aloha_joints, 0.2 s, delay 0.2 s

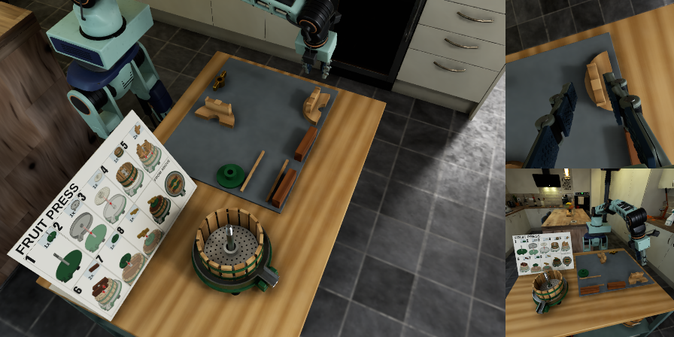R joints -5 70 -24 27 46 88 84, 728 111 1065, -1 41 -91, 100 -1 -1, 40. Torso joints 449. Base. Camera 945 -794 1867, -24 51 -82, 91 43 0
[-0.088, 1.222, -0.415, 0.467, 0.808, 1.542, 1.467, 0.29, 0.449, 0.000, 0.000, 0.000]

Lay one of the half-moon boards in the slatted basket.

[-0.084, 1.226, -0.412, 0.509, 0.805, 1.507, 1.426, 0.29, 0.449, 0.000, 0.000, 0.000]
